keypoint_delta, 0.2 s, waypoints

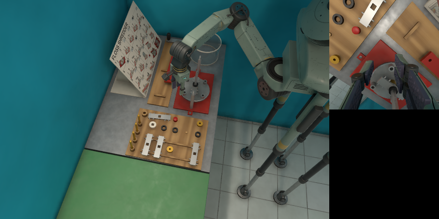R 66 1073 802, 1 100 0, -48 0 88, 39. Base. Camera 2009, 0 84 54, 100 0 0

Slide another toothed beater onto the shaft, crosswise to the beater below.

R476520477489501497507501505 B500500500
